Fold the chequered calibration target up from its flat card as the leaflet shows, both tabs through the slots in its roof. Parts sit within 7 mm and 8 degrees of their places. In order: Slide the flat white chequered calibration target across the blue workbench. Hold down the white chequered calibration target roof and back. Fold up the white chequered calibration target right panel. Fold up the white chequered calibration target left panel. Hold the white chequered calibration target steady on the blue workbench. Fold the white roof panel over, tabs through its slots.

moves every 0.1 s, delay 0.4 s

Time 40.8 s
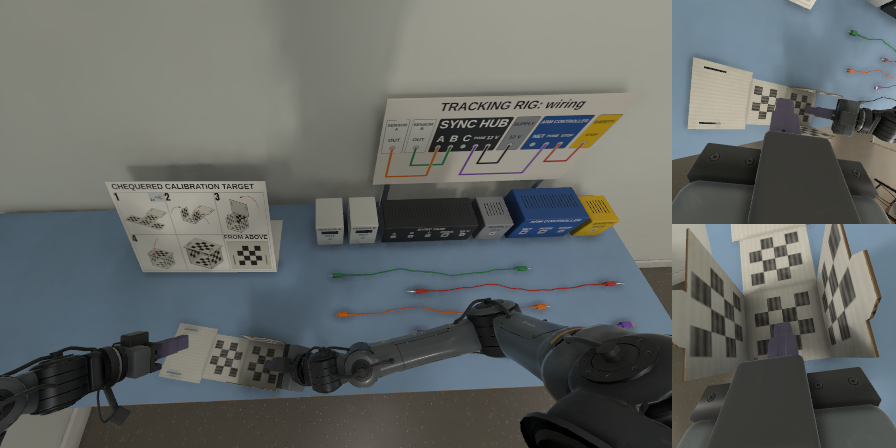C559 R457708267429570510514500599000e582646279 L422669275544580540589457487000e396612174

L542519494
L532519495
R502504500500500499540 L521516496
R502499500500500499540 L510509498
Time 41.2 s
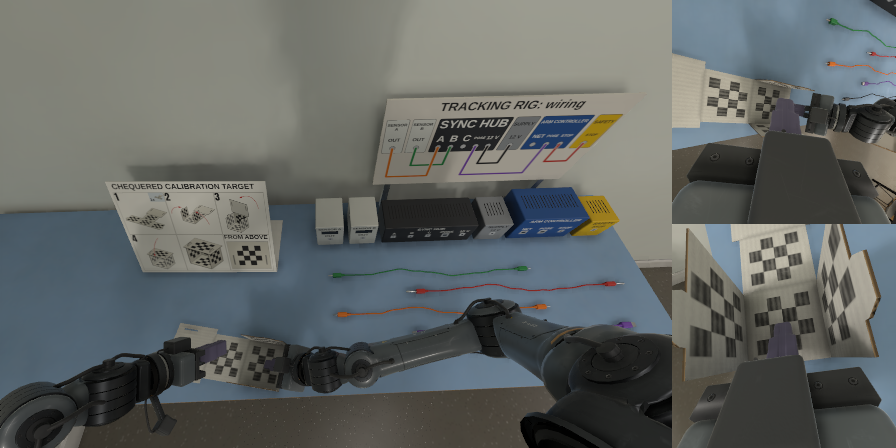C559 R457708267429570511514500599000e582646278 L447671272545580540589457487000e400618173

R503493499500500499540 L503503499
R507482498500500499540
R513476498500500500540
R514477498500500500540e514493508
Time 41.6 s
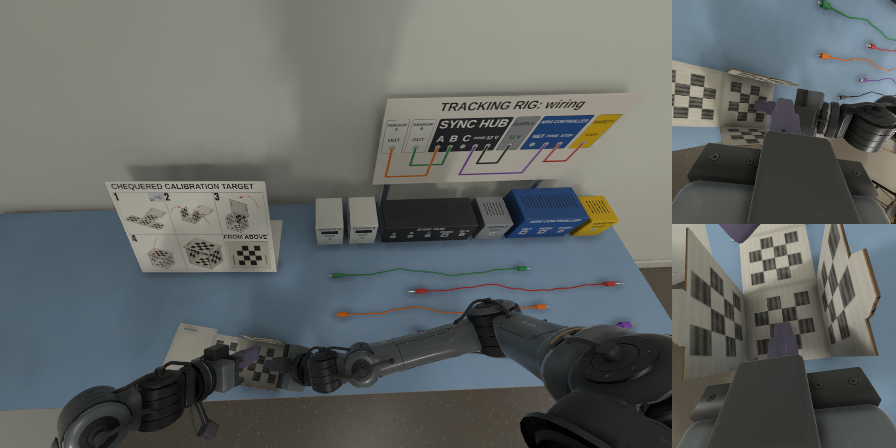C559 R457708267430570511514499599000e582646279 L457678270545580540589456487000e404623173

R510481499500500500539
R503486500
R501493499
R500497499
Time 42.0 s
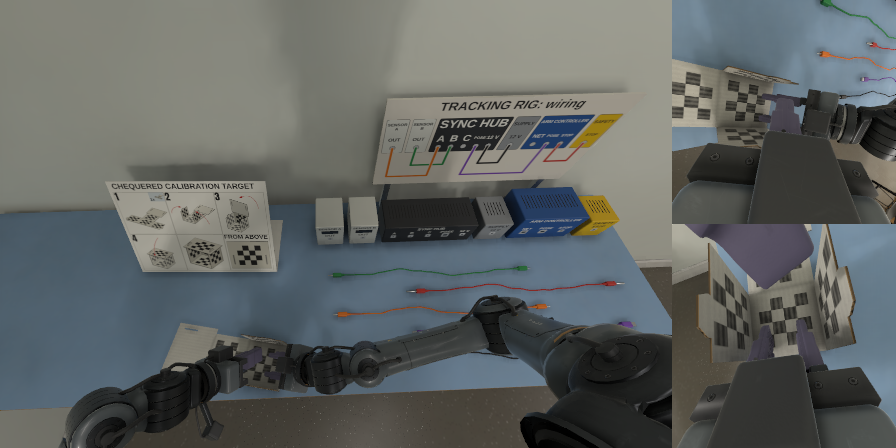C559 R462699266430571510514499599054e587644281 L457678270545580540589456487000e404623172

R500499500
hold
hold
hold
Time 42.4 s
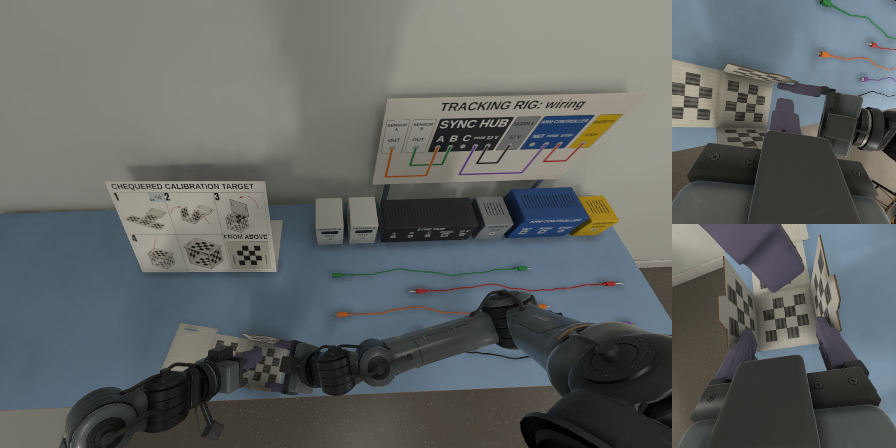C559 R463695266430570510514499599078e589643282 L457678270545580540589456487000e404623172

R502500500500500500460 L494499486500500501500
R505501499500500500460 L486499471500501502500
R506504497499500500460 L479501460500501503500
R505507499 L478503458500500504500
R503512501500501499460 L479510465501500504500
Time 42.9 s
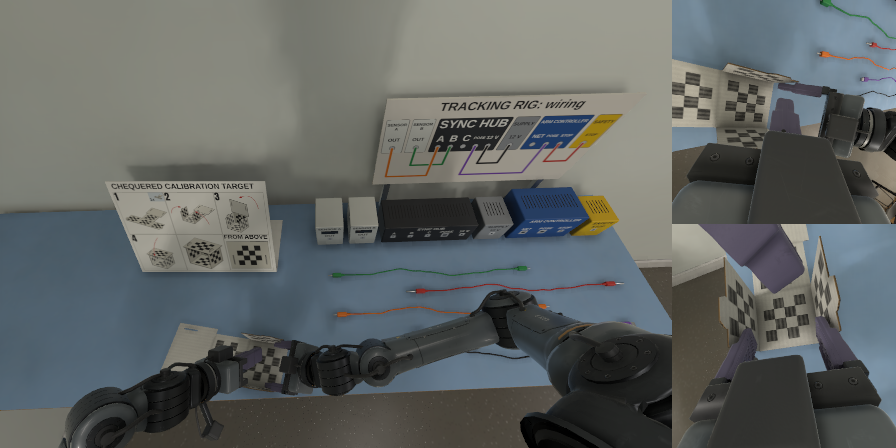C559 R463695266430570511514499599078e589643282 L456678268545580540589457487000e403622170

R499516501500501499460 L482519474501500504500
R494517501500500500465 L489527487501500505500
R490516502 L495530499500500505500
R490514502 L499523507500500503500
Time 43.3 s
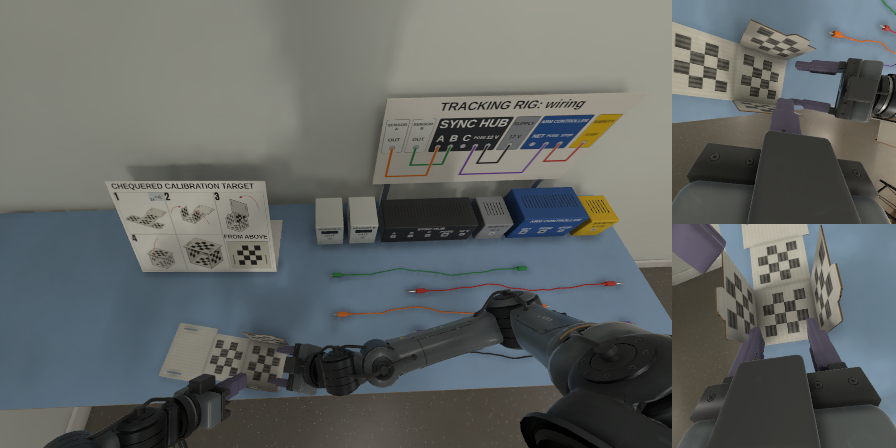C559 R465698266430571510515500599035e590643281 L447679251540582540591462486000e400614153

R492511502 L500512509501500502500
R494509501 L501506509
R496508501 L501503508500500501500
R498507501 L500501506
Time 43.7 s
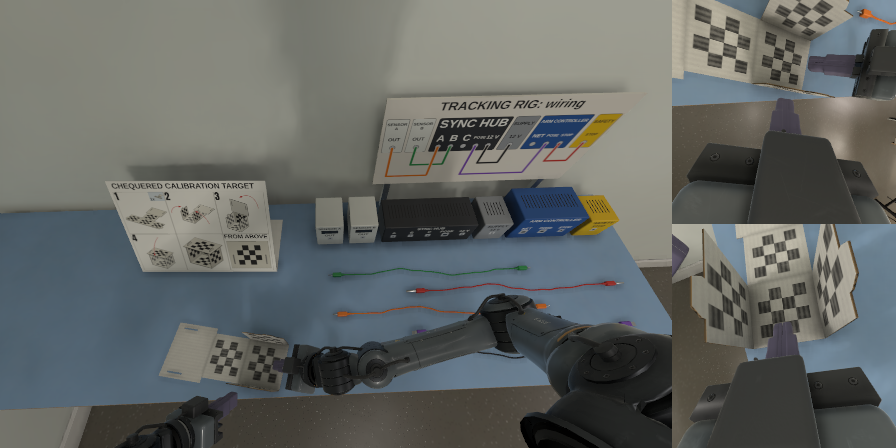C559 R462705266430571510515500599000e586645279 L444691249535584540594468486000e402616151

R500506500 L498500502
L491500496500500502500
L481500494500500504500e494489493
L467500498501500505500
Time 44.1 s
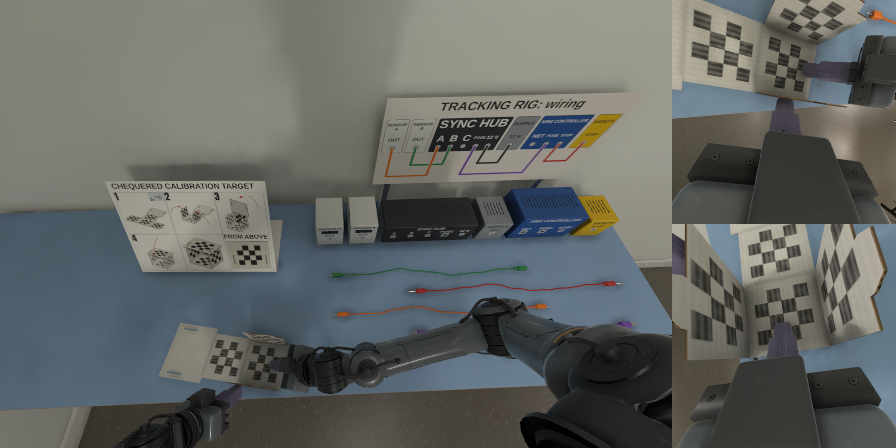C559 R460708267430571510515500599000e584646279 L444692253534585541594469485000e403618153

L456501507501500506500
L454504516501499507500
L459506521501500508500
L461507523501500508500
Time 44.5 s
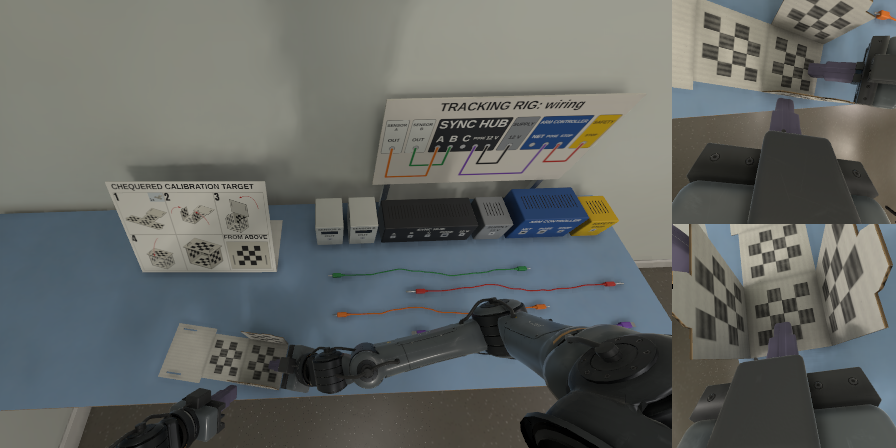C559 R460708267430570510515500599000e584646279 L436693252530586541595474485000e401615152

L461506524501500508500
L461506524501500508500
L461506523501499508500
L461507523501499507500
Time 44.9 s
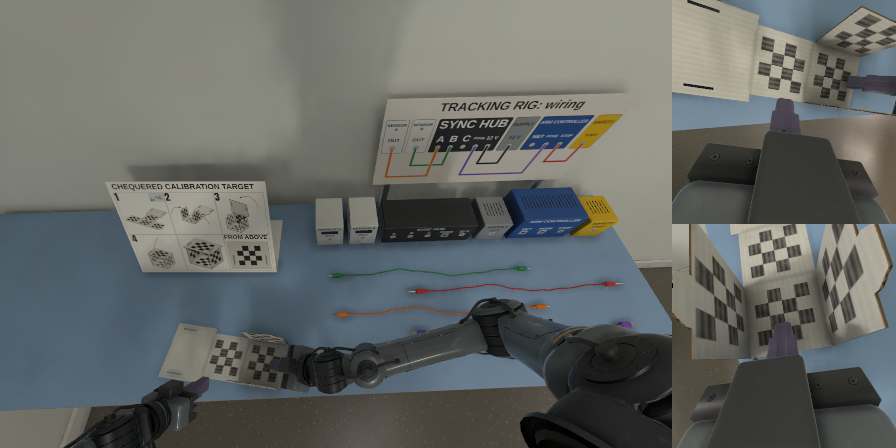C559 R460708267430570510515500599000e584646279 L417695260520588543598485485000e400615158

L461507523501500508500
L461506524501500508500
L463506522501500507500
L473510517501500505500
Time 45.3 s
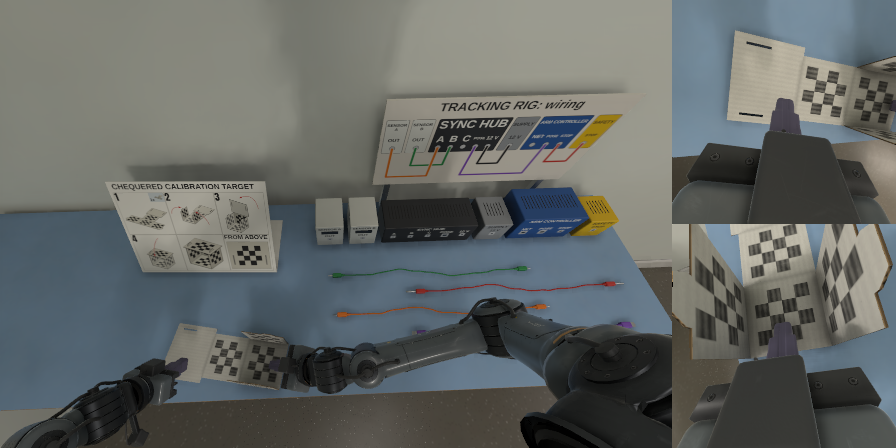C559 R460708267430570510515500599000e584646279 L402698269511589544599495485000e400617168

L485513510
L495509504
hold
R501506499
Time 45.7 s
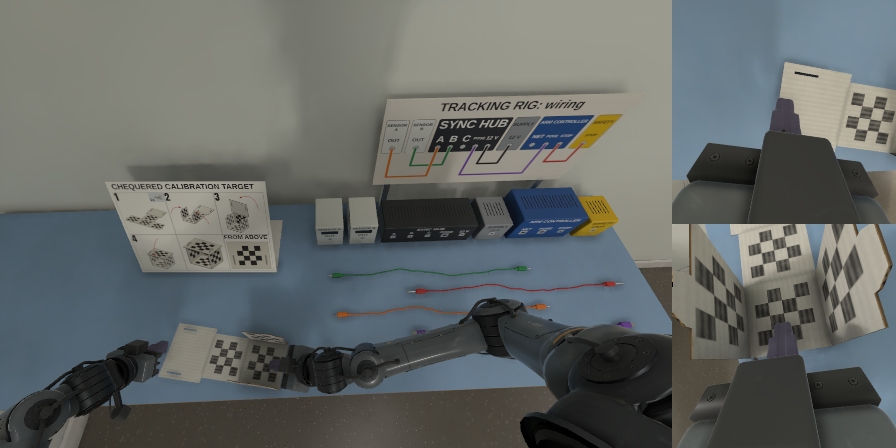C559 R460708267430570510515500599000e584646278 L386701280502589546599505485000e400618179

hold
L500502499
R501508499 L500510498500499500500
R501509499 L501517497500498500500
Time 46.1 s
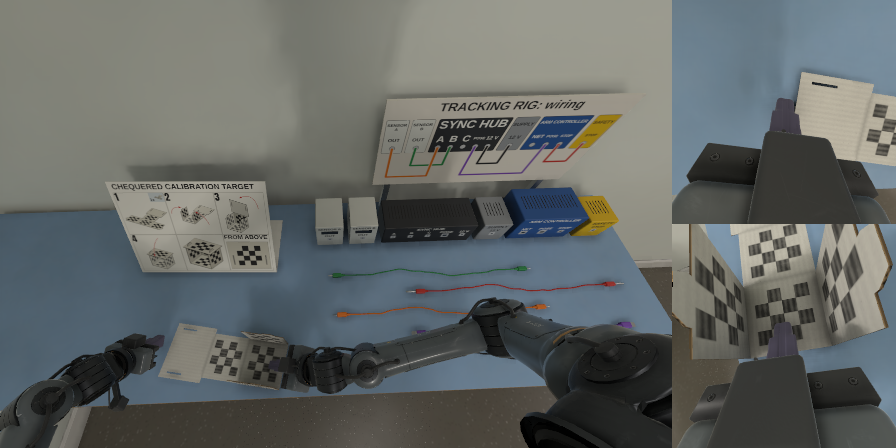C559 R460708267430570510515500599000e584646278 L384704281501589546599506485000e401618181

L502515498
L502509499
L504504499
L507502498
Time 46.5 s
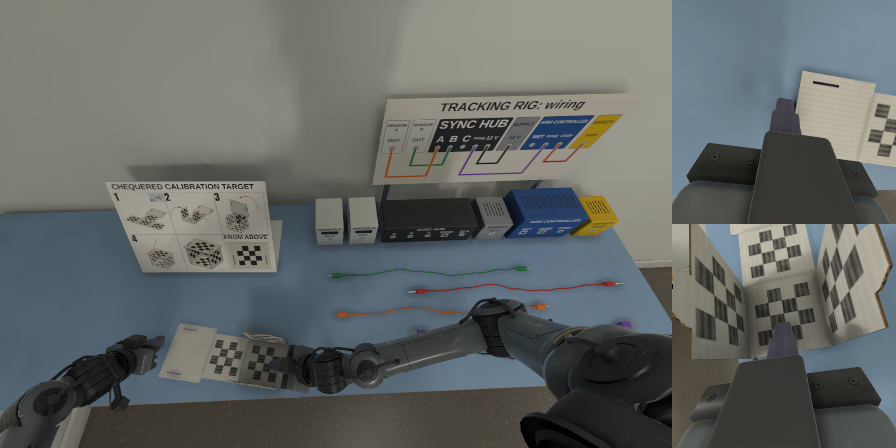C559 R460708267429570510515500599000e584646278 L384708281501589546599506486000e402620181

L509502498500500499500
L508501498
R504510499 L506499499e497497499
L504496500
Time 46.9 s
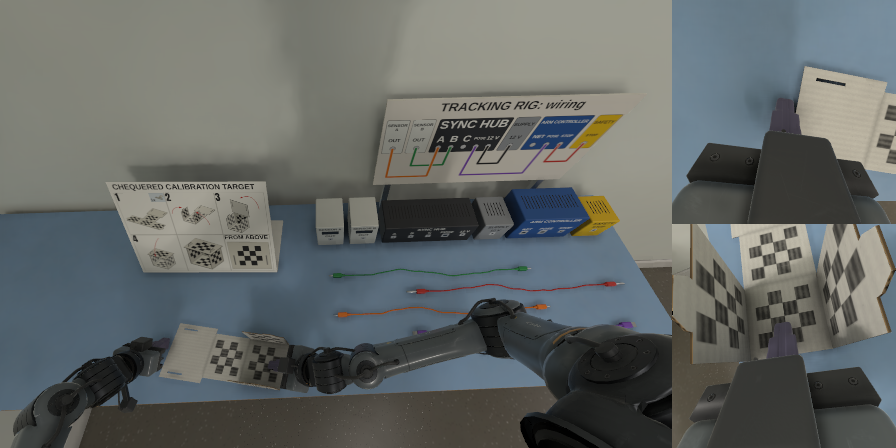C559 R459708267429570511515500599000e584646278 L384710281500589546599507487000e403621181

L503492500499500496500
L504490499499500491500
L505488499499500487500
L505486499498500484500
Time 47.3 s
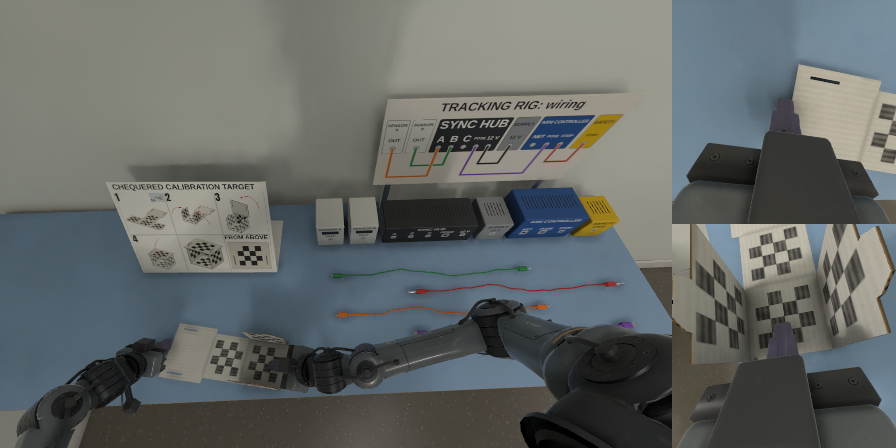C559 R459708267429569511515500599000e584646278 L386709280500589546599507487000e402620180

L507485499497501482500
L509485499497500482500
L511486499498500482500
L514488498498500484500
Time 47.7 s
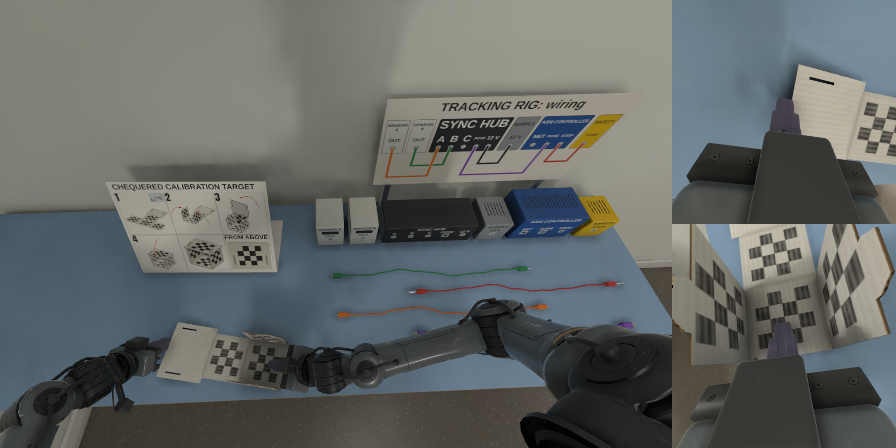C559 R459708267429569511515500599000e584646278 L387704280513589545599492487000e401617184

L514492498499500488500
L514497498499500491500
L510502498499500495500
L507505499
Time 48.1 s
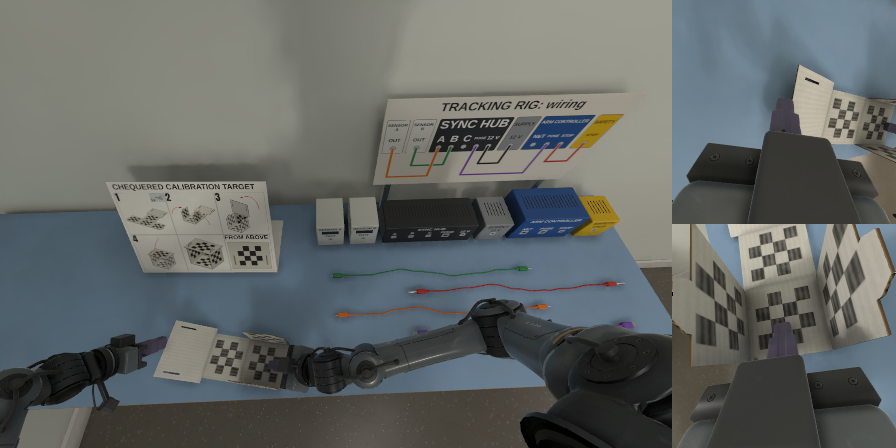C559 R459708267429569511515500599000e584646278 L390696280538583541592464488000e400614192

L505505499
hold
L501501499
hold
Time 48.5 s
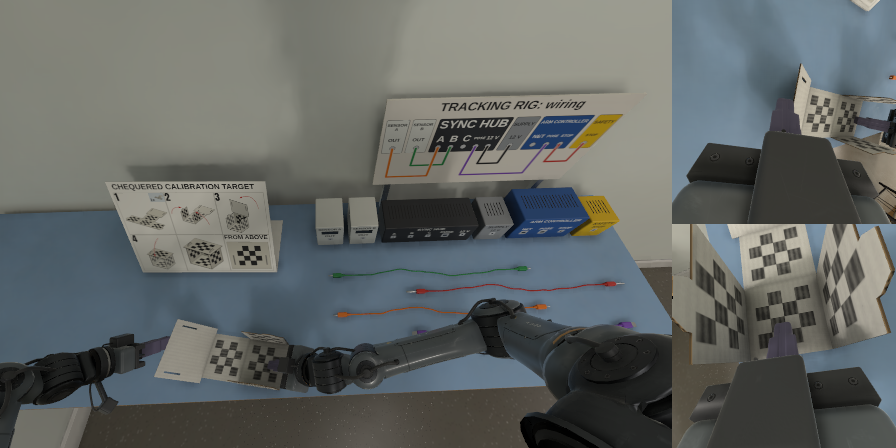C559 R459708267429569511515500599000e584646278 L394696279545580540589456489000e401614194

hold
hold
L507488499
L513475498
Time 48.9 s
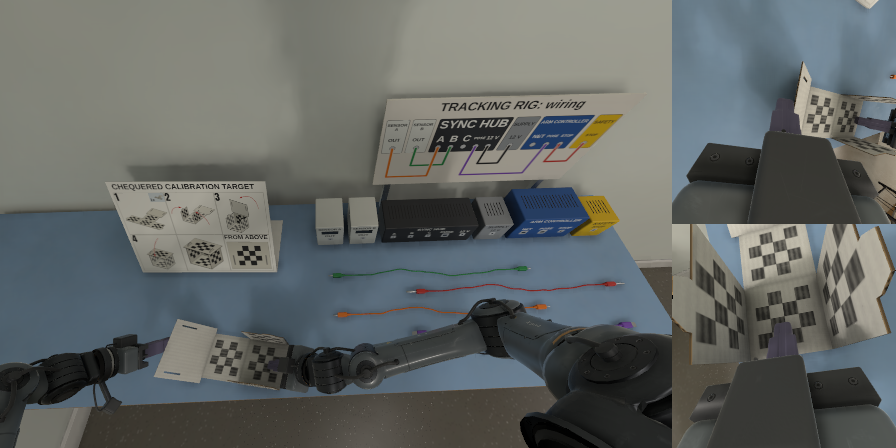C559 R459708267429569511515500599000e584646278 L395697279545580540589456489000e401614194

L520466496e491495472
L528463495e490492471
L535463494
L540467494
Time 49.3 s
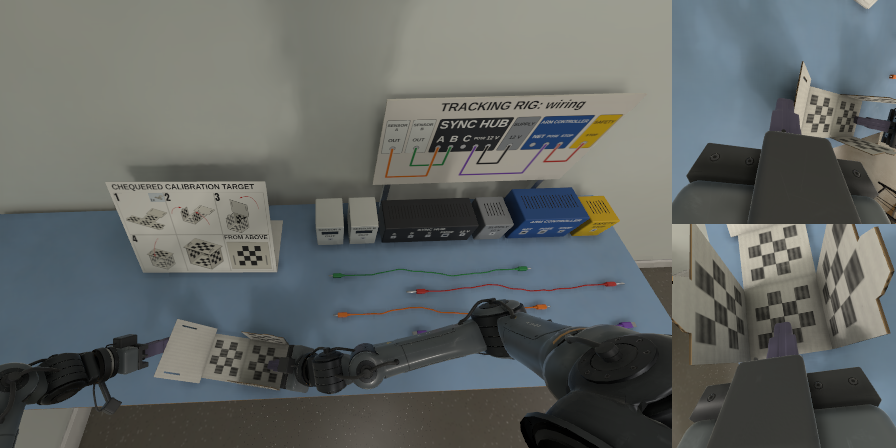C559 R459708267429569511515500599000e584646278 L397691279544580540589456489000e400614190

L545472494
L548477493
L552485493
L554492493
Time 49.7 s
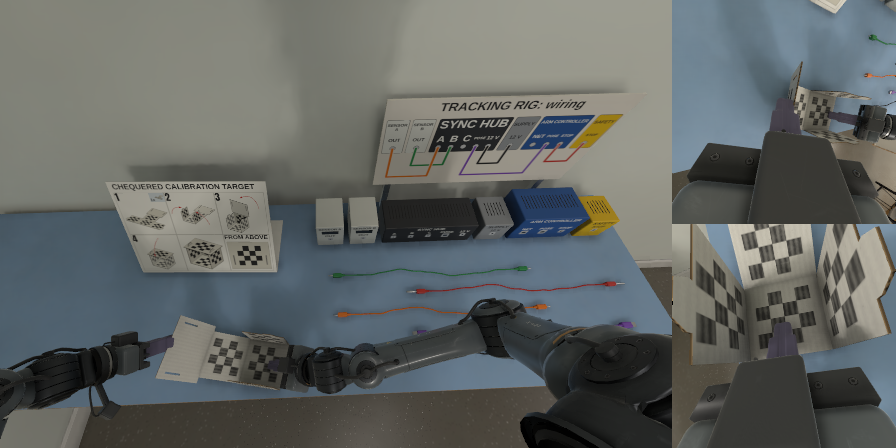C559 R459708267429569510515500599000e584646278 L411675277544580540589457489000e397612178

L554499493
L552507493
L548515493
L543519494
